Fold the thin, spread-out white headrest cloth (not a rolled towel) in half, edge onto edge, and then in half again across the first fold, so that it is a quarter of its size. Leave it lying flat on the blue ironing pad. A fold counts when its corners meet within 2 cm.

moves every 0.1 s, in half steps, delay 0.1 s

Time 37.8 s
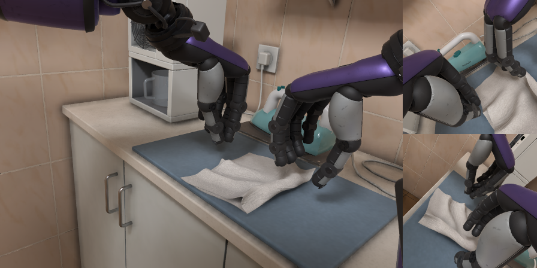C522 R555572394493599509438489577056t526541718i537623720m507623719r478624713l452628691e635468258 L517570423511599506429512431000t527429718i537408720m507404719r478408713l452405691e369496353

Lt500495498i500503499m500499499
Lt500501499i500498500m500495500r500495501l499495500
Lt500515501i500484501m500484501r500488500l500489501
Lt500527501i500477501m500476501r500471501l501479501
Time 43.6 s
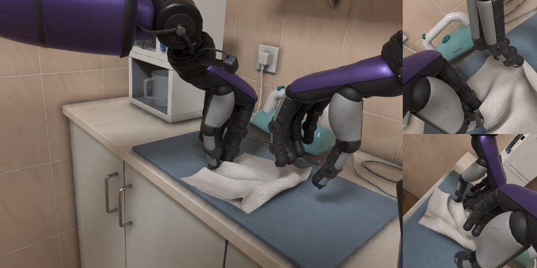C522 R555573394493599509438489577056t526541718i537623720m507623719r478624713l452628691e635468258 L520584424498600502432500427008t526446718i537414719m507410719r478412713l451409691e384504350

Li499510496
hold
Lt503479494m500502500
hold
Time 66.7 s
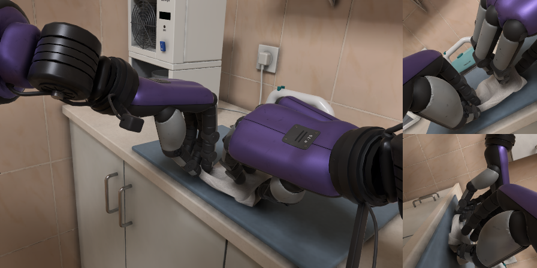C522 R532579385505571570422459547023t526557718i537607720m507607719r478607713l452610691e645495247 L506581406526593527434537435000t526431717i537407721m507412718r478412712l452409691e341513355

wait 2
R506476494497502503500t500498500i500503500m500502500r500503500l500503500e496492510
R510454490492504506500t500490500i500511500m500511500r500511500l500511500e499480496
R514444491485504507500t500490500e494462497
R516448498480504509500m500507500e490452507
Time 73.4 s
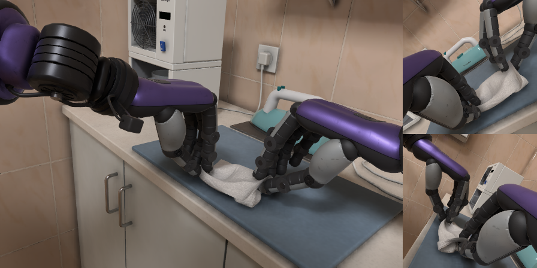C522 R540578391454581536456444570001t527565718i537592720m507591720r478592713l452595691e648506240 L506581406527593527434538435000t526431717i537407721m507412718r478412712l452409691e341514355

Rt500507500
Rt500510497i499493497m500497498
Rt501520494i499488496m500494497
Rt502529490i498483494m501491496
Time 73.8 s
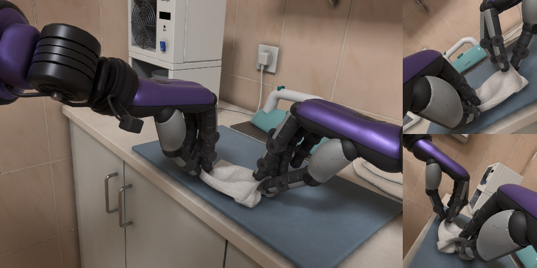C522 R540578391454581536456444570000t527566719i537591721m507589720r478588713l452592691e648506240 L506581406527593527434538435000t526431717i537407721m507412718r478412712l452409691e341514355

Rt502529490i498482493
Ri498482493
hold
R499496499
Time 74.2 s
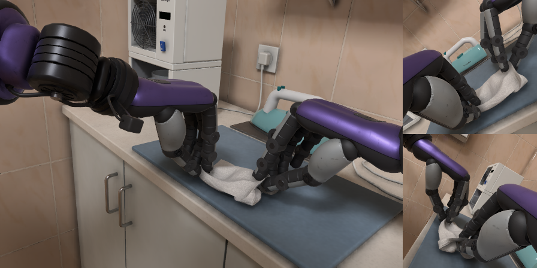C522 R540578391454581536456444570000t526569718i537592721m507588720r478588713l452592691e648506240 L506581406527593527434538435000t526431717i537407721m507412718r478412712l452409691e341514355

hold
R499496499
hold
R499496499
hold
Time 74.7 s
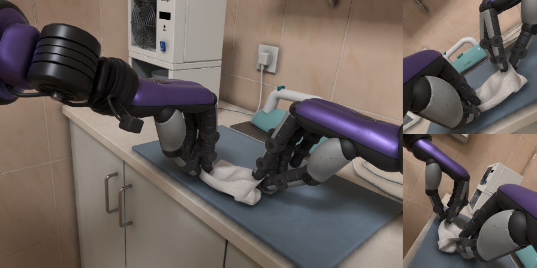C522 R539578392454581536456444570000t526569718i537592721m507588720r478588713l452592691e648506241 L506581406527593527434538435000t526431717i537407721m507412718r478412712l452409691e341514355

R499496499
hold
R499496499
hold
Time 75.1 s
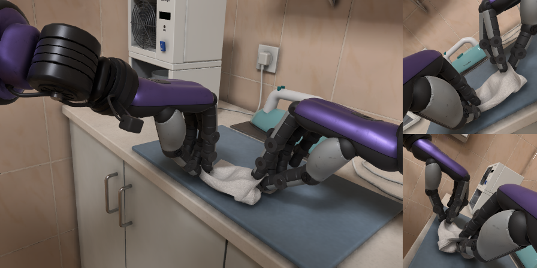C522 R539578392454581536456444570000t526569718i537592721m507588720r478588713l452592691e648506241 L506581406527593527434538435000t526431717i537407721m507412718r478412712l452409691e341514355

hold
hold
R500488497506500494500 L503494500
R501478499510500490500 L506490503
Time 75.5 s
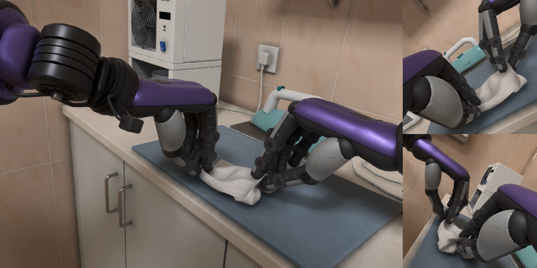C522 R539578392454581536456444570000t526569718i537592721m507588720r478588713l452592691e648506242 L506581406527593527434538435000t526431717i537407721m507412718r478412712l452409691e341514355

R501474499511500486500 L507488504
R500472497511500483500 L509486503
R500472497511500483500 L509486503
R500470497511498483500 L506486503
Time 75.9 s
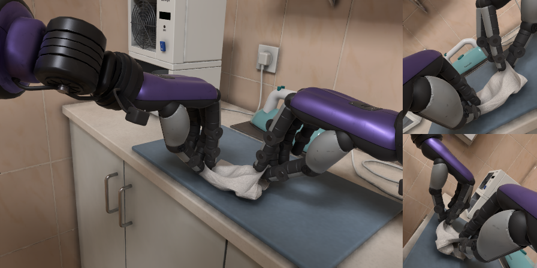C522 R540573393463582544450443565000t526569718i537592721m507588720r478588713l452592691e647501241 L507579407526593526434537435000t526431717i537407721m507412718r478412712l452409691e343512356

R501472496510498481500 L507486504
R501472499510500481500 L507488504
R500472497511500480500 L507488504
R500472497511500480500e478436537 L509486503
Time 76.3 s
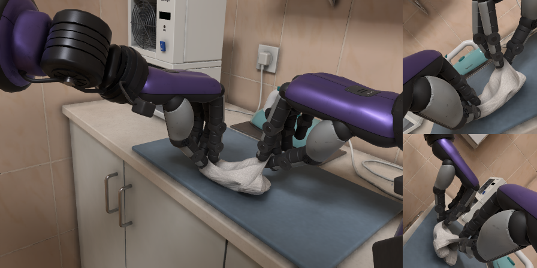C522 R541568394473581552443443560000t526569718i537592721m507588720r478588713l452592691e646491241 L509577409526593526434537435000t526431717i537407721m507412718r478412712l452409691e344510356

R500476497508498483500e478438537 L509486503500498500500
R501482499505498489500e478446537 L504490501
R500490497501500493500e485468533
R499496496499500496500e492490528
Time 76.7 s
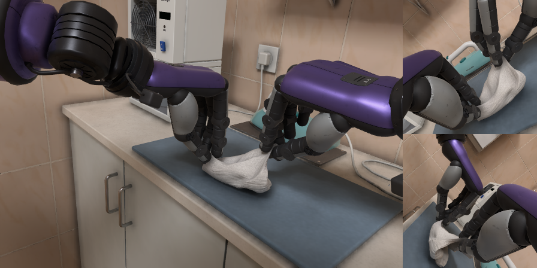C522 R541563395481580558438445556000t526569718i537592721m507588720r478588713l452592691e643478242 L510575410526593526434537434000t526431717i537407721m507412718r478412712l452409691e346508356

Re493500530
L500498497
R501496496
hold
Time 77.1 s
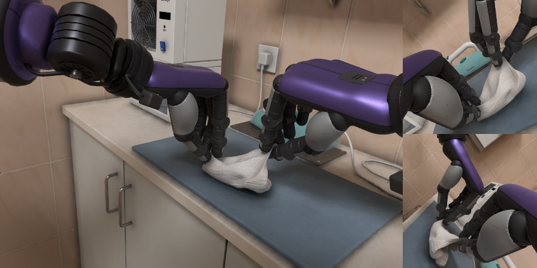C522 R541563395482580557437446556000t526569718i537592721m507588720r478588713l452592691e642476242 L510575410526593527434537435000t526431717i537407721m507412718r478412712l452409691e346509356

hold
hold
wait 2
R508482500501500499500 L509482506
R517466505503500497500 L520464514
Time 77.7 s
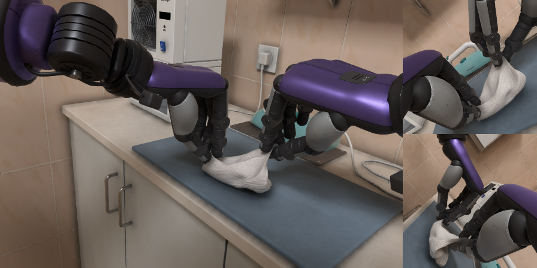C522 R541563395482580557437446556000t526569718i537592721m507588720r478588713l452592691e643476242 L511575410526593526434537435000t526431717i537407721m507412718r478412712l452409691e346509356

R527450512503500497500 L531446522499502501500
R533446515501500496500 L537440528
R539448521503500494500 L540440536500500500500
R540454522504500493500 L544442538
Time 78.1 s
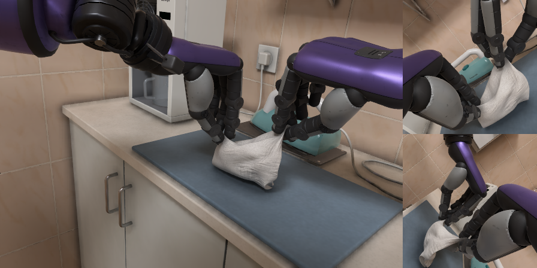C522 R548553399484579558435447555000t526569718i537592721m507588720r478588713l452592691e643475239 L518564416525594524433535435000t526431717i537407721m507412718r478412712l452409691e353502355

R543456525506502494500 L547444540501498499500
R544460526504502496500 L547446540
R546466528504502496500 L549452542503498497500
R550472532504502496500 L553460546
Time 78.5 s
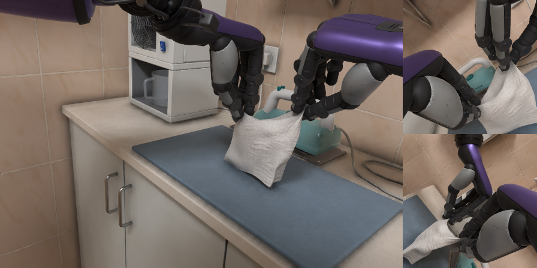C522 R557545405487579560433448553000t526569718i537592721m507588720r478588713l452592691e643476237 L528553425524595522432532434000t526431717i537407721m507412718r478412712l452409691e367494353

R553480535506502497500 L556474549
R553488537 L559484549
R549492536504502499500 L554490544
R543492533 L546492539507496496500
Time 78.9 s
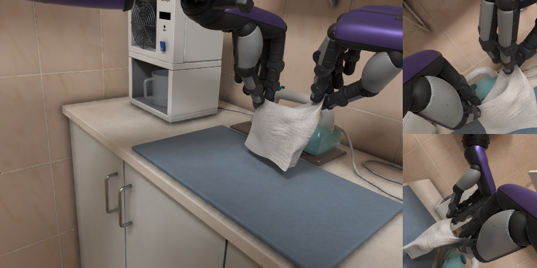C522 R569542414489578561432449553000t526569718i537592721m507588720r478588713l452592691e645483239 L541548435523595520432531434000t526431717i537407721m507412718r478412712l452409691e385493349

R533492524506502500500 L534494531
R526496517 L526494522
R513498507 L514496511
hold
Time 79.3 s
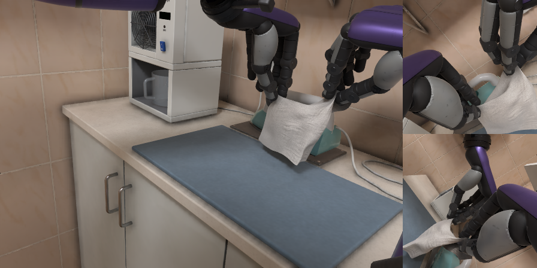C522 R576542420489578562432449552000t526569718i537592721m507588720r478588713l452592691e645488243 L548548442524595521432532434000t526431717i537407721m507412718r478412712l452409691e400496344

hold
hold
hold
hold
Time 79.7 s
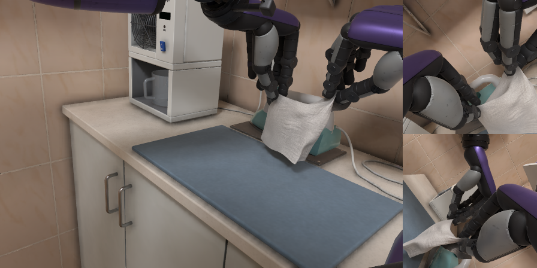C522 R576541420489577563432448552000t526569718i537592721m507588720r478588713l452592691e645489242 L548548442525594524433534434000t526431717i537407721m507412718r478412712l452409691e399496344

L499498496
hold
hold
hold
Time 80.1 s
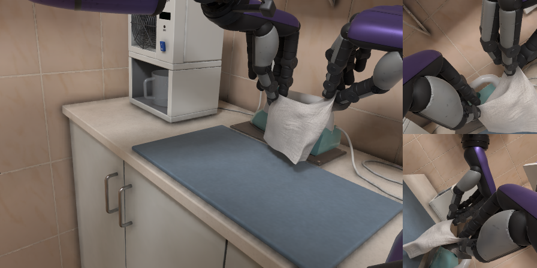C522 R576541420489577563432448552000t526569718i537592721m507588720r478588713l452592691e645489242 L549548442525594524433534434000t526431717i537407721m507412718r478412712l452409691e399496344

hold
hold
hold
hold
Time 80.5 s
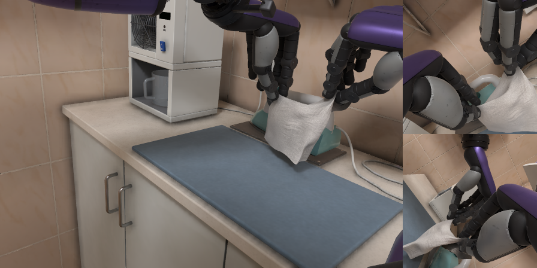C522 R576541420489577563432448552000t526569718i537592721m507588720r478588713l452592691e645489242 L549548442525594524433534434000t526431717i537407721m507412718r478412712l452409691e399496344

hold
hold
hold
hold
